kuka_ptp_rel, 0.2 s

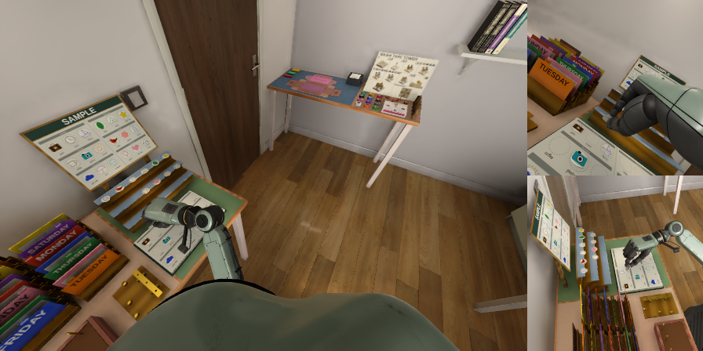R joints 12 0 123 55 -69 -41, 587 102 107, 45 43 -78, 63 47 62, 0, tips 20 44 149, 22 69 150, 8 53 90, -13 49 80. Torso joints 544. Base. Camera 95 -45 722, 55 -38 -75, -57 -82 0

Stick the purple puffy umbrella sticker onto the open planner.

PTP_REL {A1 0.59, A2 -4.33, A3 4.41, A4 -3.89, A5 -3.15, A6 1.45}
GRIP(0.3)
